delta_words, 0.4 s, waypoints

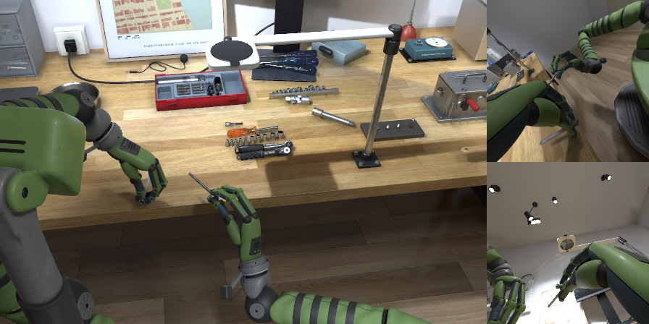R -58 760 745, -63 -24 74, 45 -89 9, 7, tips 15 30 146, 23 53 144, 6 51 143. L -226 785 776, 1 100 0, -100 1 6, 5, tips 14 -32 147, 23 -52 144, 6 -51 144. Camera 1628, 0 66 75, 100 0 0

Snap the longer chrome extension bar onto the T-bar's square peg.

R right 0 close 7t503511500i498489495m500500500 L up 4 away 3 tipaway 0 close 5t502485499i498511495m500506497
